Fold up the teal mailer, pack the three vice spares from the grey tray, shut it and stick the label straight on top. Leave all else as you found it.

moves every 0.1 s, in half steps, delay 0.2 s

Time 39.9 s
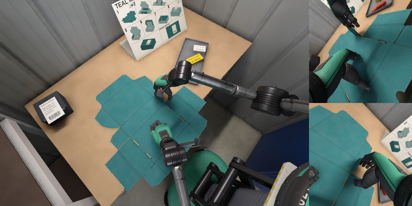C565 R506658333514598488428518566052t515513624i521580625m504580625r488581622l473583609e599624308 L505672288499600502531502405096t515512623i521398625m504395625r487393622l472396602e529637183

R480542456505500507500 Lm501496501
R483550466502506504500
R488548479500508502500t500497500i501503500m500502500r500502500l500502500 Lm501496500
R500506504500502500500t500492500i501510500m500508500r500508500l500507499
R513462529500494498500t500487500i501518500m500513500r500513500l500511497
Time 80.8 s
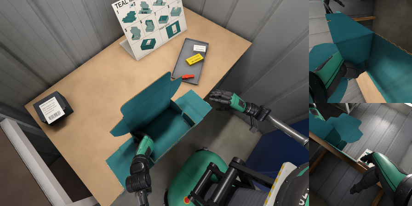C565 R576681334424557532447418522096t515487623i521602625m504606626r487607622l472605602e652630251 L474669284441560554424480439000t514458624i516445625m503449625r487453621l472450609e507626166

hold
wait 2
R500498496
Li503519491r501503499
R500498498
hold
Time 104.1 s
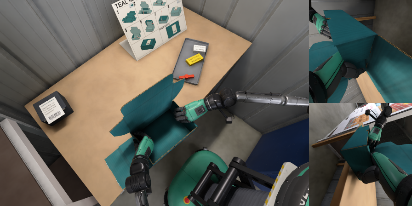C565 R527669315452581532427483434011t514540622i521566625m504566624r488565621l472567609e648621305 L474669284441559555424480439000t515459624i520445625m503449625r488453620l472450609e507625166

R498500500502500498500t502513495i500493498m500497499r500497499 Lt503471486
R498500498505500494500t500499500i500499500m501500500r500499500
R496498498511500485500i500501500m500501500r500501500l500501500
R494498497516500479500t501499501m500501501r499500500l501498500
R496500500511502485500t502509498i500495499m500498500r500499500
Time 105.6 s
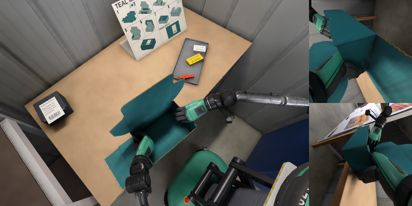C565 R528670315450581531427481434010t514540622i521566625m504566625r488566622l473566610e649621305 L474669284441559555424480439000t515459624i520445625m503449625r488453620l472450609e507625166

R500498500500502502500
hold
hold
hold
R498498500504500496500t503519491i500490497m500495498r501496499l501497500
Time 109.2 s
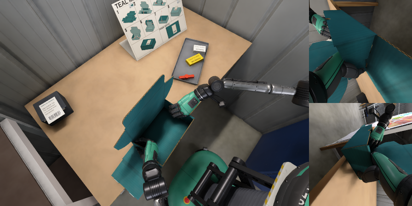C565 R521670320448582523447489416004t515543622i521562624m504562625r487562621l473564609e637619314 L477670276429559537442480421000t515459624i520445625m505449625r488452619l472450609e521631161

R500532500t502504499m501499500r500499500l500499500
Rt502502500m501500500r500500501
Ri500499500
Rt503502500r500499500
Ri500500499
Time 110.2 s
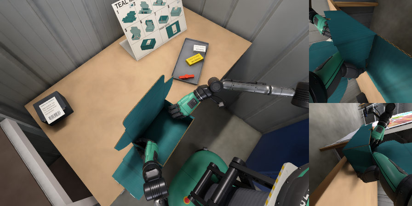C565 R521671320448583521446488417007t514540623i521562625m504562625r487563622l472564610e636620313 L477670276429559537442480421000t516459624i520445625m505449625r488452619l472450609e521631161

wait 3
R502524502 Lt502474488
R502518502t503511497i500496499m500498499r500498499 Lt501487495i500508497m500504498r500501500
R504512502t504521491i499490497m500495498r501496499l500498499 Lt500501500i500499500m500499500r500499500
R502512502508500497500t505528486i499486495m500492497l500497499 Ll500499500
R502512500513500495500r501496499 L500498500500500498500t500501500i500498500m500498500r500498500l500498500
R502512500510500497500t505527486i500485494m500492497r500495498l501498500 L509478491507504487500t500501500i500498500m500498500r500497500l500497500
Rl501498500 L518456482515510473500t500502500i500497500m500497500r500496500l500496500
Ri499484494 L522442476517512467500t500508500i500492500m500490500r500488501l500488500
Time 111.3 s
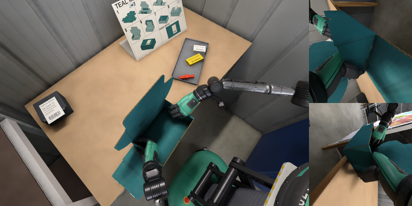C565 R521671320451583525446493416004t514543622i521561625m504562625r488562622l472563609e636619314 L478669276430561538441481421002t516462625i521443625m504447625r488451619l472448609e520630160

L522440478517512465500t499513500i500487500m500485500r500483502l500486500
L522438480517512465500t499517500i500484500m500482500r500480502l500485500e470460459
L518442478515512465500t500518500i500483500m500486500r500480501l500484501e477464464
L501464466515508465500t500518500i500483500m500484500r500486501l499479500e490466461
L484488454515502463500t500518500i500483500m500483500r500482500l500483499e508474461
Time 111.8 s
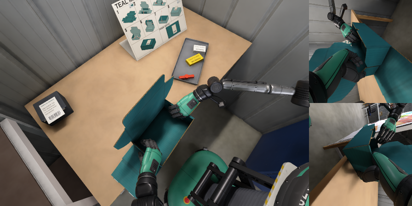C565 R521671320451583525446494416004t514543623i521561625m504561625r487561621l472562609e636619314 L484654270455571554432512427035t515477625i521426626m504428625r488429622l472430610e511620147

L475500447517498463500t500518500i500485500m500481500r500483500l501486496
L475502445515496465500t500518499i500484499m500481500r500482499l501488495
L477502446515496465500t500515498i500488499m500485500r500485500l500487494
L477502448515496463500r500490500l499490495
L479504448517496463500i500498499
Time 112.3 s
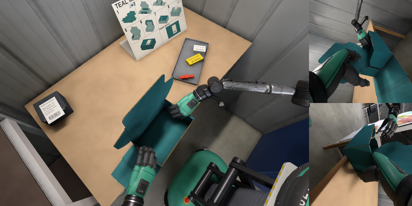C565 R521671320451583525446494416004t514543623i521561625m504561625r487561621l472562609e636619314 L481651258479573565441543432093t515507624i521398625m504400626r488400622l472403606e517617140

L481508448515496465500t500501500l500498499
L483516446515492467500m500499500
L483522446515486467500
L483530446515482469500
L483534446513478473500e542512498
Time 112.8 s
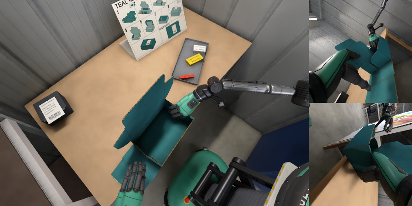C565 R521671320451584525446494416004t514543623i521561625m504561625r487561621l472562609e636619314 L477653243498566575463569438096t515513623i521398625m504394626r488393622l472396602e527621139

L485542450510472479500e548512498
L486550455508466483500e556514505
L490554459505464486500e561516512
Rt503527486r501497499l500498500 L491556463505464490500e561516518
L491556465505462492500e558518522
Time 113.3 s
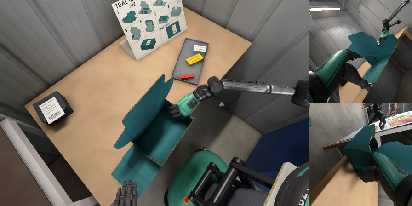C565 R521671320451584525446494416004t514543623i521561625m504561625r487561621l472562609e636619314 L472664230491559581494580441096t515512623i521398625m504394626r488393622l472396602e541625140

L491554467503462492500
L491554469503462492500
Rr500497499l501497499 L493552471503464492500
L496532484501478494500
hold
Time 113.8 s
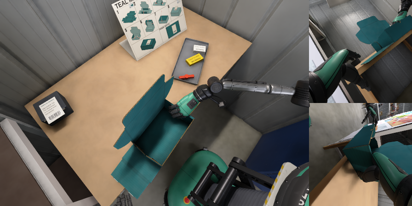C565 R521671320451584525446494416004t514543623i521561625m504561625r488562621l472562610e636619314 L469678220468557576520582447096t515512623i521398625m504394626r488393622l472396602e555630148

hold
L500502500500500500500
hold
L500500502
hold
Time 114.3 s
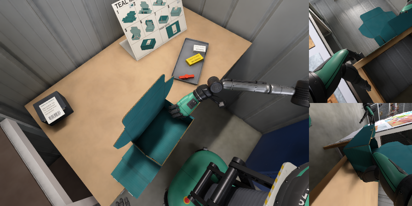C565 R521671320451584525446494416004t514543623i521561625m504561625r487562621l472562609e636619314 L469681219465557574525582448096t515512623i521398625m504394626r488393622l472396602e556630149

hold
hold
L498498502
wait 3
L498538502502498502500
L497572506502496502500
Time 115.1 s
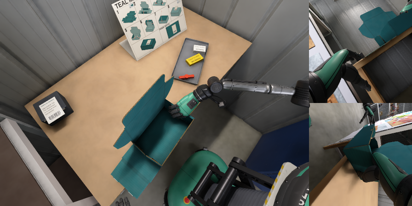C565 R521671320451584525446494416004t514543623i521561625m504561625r487561621l472562609e636619314 L468681219465557574525582448096t515512623i521398625m504394626r488393622l472396602e556630149

L506572523502494500500e480522546
L517552538
L530524549
L531498551
L519466530498504500500
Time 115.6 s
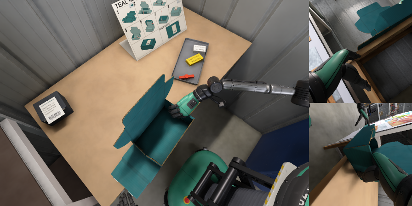C565 R521671320451584525446494416004t514543623i521561625m504561625r487561621l472561609e636619314 L471695224462556574526583451096t515512623i521398625m504394626r488393622l472396602e553635160

L501438506498508500500e514482457
L492424499496518502500
L490426503496526502500
L491432511498532504500
L494438518497536508500t500495501i501500500m500502499r500502500l500502501
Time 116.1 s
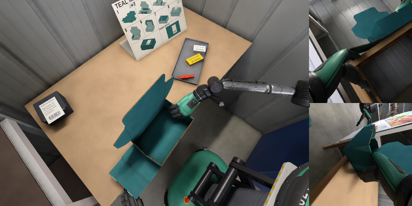C565 R522671320451584525446494416004t514543623i521561625m504561625r487561621l472561609e636619314 L474682229468557575521582446096t515512623i521398625m504394626r488394622l472396602e555631150

L494442524497536510500t500493502i500502500m500505500r500505500l500503502
L495444528497536512500t500493501i500502500e432484476
L497446534499534514500m500504500r500504500e433486486
L498452538499534516500r500503500l500503501
L502456544498534518500i500496498l500503501
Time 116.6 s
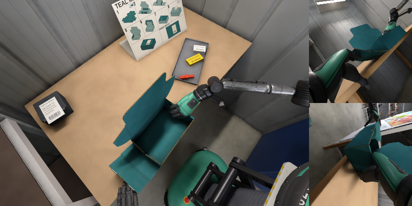C565 R522671321451584525446494416003t514542623i521561625m504561625r488561621l472561609e636619314 L473667235487558580498581441090t515506624i521404627m504399626r488398622l472398604e542627144

L504458547498532520500t500500501i500492498r500504500l500504502
L509460553498530522500t500490502i500497499m500504500
L515464560498530522500t501476502i500506501m500508500
L520468562498528522500t501466500i500514502m500511500r500502500e448496523
L522472562496524522500t501477498i500510501r500503500l500502501
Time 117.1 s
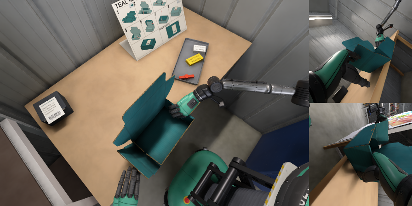C565 R522671321451584525446494416003t514542623i521561625m504561625r488561621l472561609e636619314 L475654248502559581464576446079t515499626i520404627m504404625r488404622l472403606e523625147

L521480556496520520500t501488497i500506500m500505500r500504500l500503501
L519488552494516520500t499514498i501504496m500508500r500514500l501510503
Rt502527486r500498500l501499500 L518496548494514518500t499522499i501496496m500501500r500507500l501506502
L518500544492512517500t499521500i501490496m500496500r500500499l500501501
L515506538488506519500i500486498
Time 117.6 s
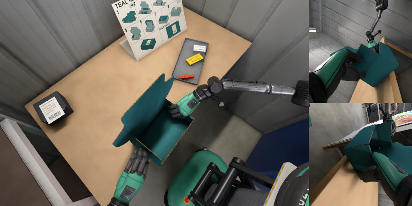C565 R522671321451584526446494416003t514542623i521561625m504561625r488561621l472561609e636619314 L481649263506563578440564453044t516479625i521421626m504417625r488414622l472411609e514625154

L513514531486500519500t500505500i500487499
L512518525484496519500
L510520521480492518500t500499500i500501501m500502500r500503500l500501500
L508520519480490520500t500497500i500507502m500501500
L508522517480490520500t500490500i500512502m500503500e481484492
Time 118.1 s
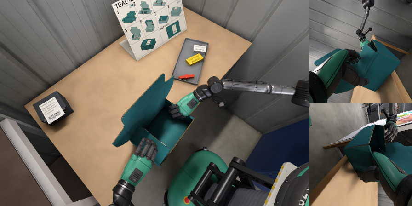C565 R522671321451584526446494416003t514542623i521561625m504561625r487561622l472561609e636619314 L485652271497572569429547447070t515494625i521407623m504412625r488411621l472411609e509623156

L507524511480488520500t501482499i500515501m500505500
L502526502480486520500t501481498i500513500m500506499
L500526498482486518500t500508500i501498500m500499500l499495499
L502526496482488516500t501505500i501500500m500502500r500503500l499497499
L500526498487490513500t501506500i501501500m500503500r500506500l500507500
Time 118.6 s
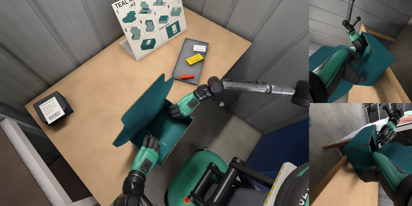C565 R522671321451584526446494416003t514542623i521561625m504561625r487561622l472561609e636619314 L486658273475580554429523433045t514479624i520420626m504418625r488414621l473415610e506620154

L498524498489492509500m500504500l500505499
L498522498491494507500i500502500l500504499
L496522496493494505500t500498500i501500500m500502500r500502500l499495499
L496520496496496504500t500495500i501500500m500505500r500505500l499501500
L496518496496498502500l500503500
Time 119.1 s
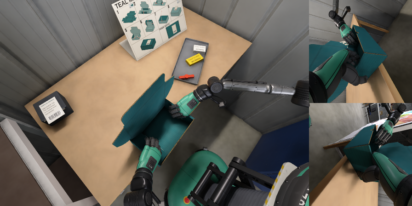C565 R522671321451584526445494416003t514542623i521561625m504561625r487561622l472561609e636619314 L485664272463582544433510426051t515486624i521420625m504421625r488420621l473419610e506620154

L496514496t500496500i500501500m500504500r500505500
L494514495t500497500i500503500m500499500l500505500
L494516497496502502500t501487498i500508499m500502499
L494518499493502505500t502476494i500514498m500506498
L496512502493502505500t502472491i500516497m500508498
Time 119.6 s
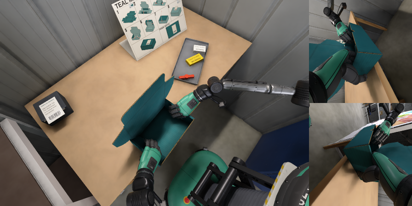C565 R522671321451584526445494416003t514542623i521561625m504561625r487561622l472561609e636619314 L485667271462582542435507425042t516480624i521421625m504424625r488426621l472423610e507621154

L500506502494502503500t501482493
L502504502498500500500t502480492i500517497m500509499r500505500l500505500
L502504502502500496500t502479492i500518497r500507500l500506500
L500506500505500494500t502478491m500509498r500507500l500506500
L498506498509500493500t502475490i499518496m501509498r500505500l500505500
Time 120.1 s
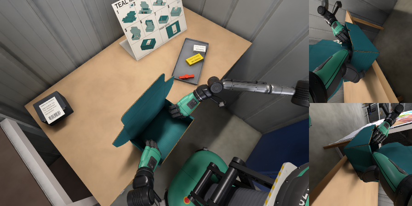C565 R522671321451584526446494416003t514542623i521561625m504561625r487561622l472561609e636619314 L484669271460583539434503425021t516466622i521429624m504431624r488429621l472428610e507621155

Rt501527486m501493497r500497499l500499500 L496506498511500489500r500503500
L496506496513500489500
L496506498515500489500m500509497r500504499
L496506498513500489500
L496504500509500491500
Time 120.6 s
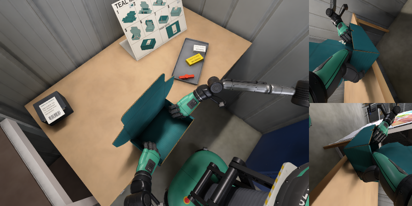C565 R522671321451584526445494416003t513542623i521561625m504561625r487561622l472561609e636619314 L484669270466581547434516426019t515465622i520430625m504432625r488434622l472434610e508620152

hold
Lt506477491i500517495m500511496r500506498
hold
L496502502500500500500t505482493i500513496m500508497r500505499
L496502504493500505500t501494498i500504499m500503499r500501500
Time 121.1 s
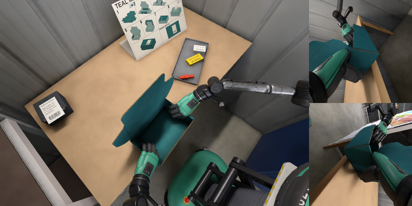C565 R522671321451584526445494416003t513542623i521561625m504561625r487561622l472561609e636619314 L484669270470580551435522427019t514465622i521430625m504432626r487433622l472434610e508620152

L495502506485500511500t500501500i500499500m500499500r500499500l500499500
L497502506479500514500i499499500m500499500r500498500l500498500
L497502506478500516500t499502500i499499500m500498500r500497500l500497500
L497502506485500513500t499502500i500499500m500498500r500497500l500497500
Lt499503500i500498500m501497500r500497500l500497500
